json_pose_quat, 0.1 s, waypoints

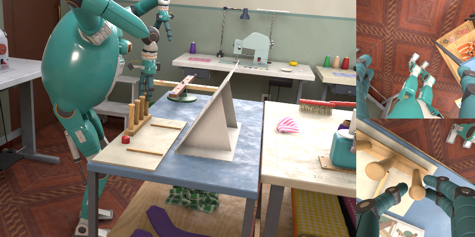R 282 -466 929, -1 0 -100, -28 96 0, 23, tips 0 -21 146, 12 20 147, -12 20 147. L 353 328 1076, 0 1 -100, 59 -81 -1, 126, tips 0 75 145, 12 -74 147, -12 -74 147. Base. Camera 280 -1950 1325, 9 95 -31, 100 -7 7
{"right": {"position": [0.282, -0.466, 0.929], "rotation": [0.005, 0.143, -0.990, -0.001], "gripper": 0.023, "thumb": [0.000, -0.021, 0.146], "index": [0.012, 0.020, 0.147], "middle": [-0.012, 0.020, 0.147]}, "left": {"position": [0.353, 0.328, 1.076], "rotation": [0.003, -0.951, -0.309, 0.000], "gripper": 0.126, "thumb": [0.000, 0.075, 0.145], "index": [0.012, -0.074, 0.147], "middle": [-0.012, -0.074, 0.147]}, "base": [0.000, 0.000, 0.000]}

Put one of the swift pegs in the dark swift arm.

{"right": {"position": [0.282, -0.466, 0.916], "rotation": [0.004, 0.145, -0.989, 0.000], "gripper": 0.009, "thumb": [0.000, -0.013, 0.146], "index": [0.012, 0.011, 0.147], "middle": [-0.012, 0.012, 0.147]}, "left": {"position": [0.353, 0.328, 1.077], "rotation": [0.002, -0.953, -0.304, -0.001]}}
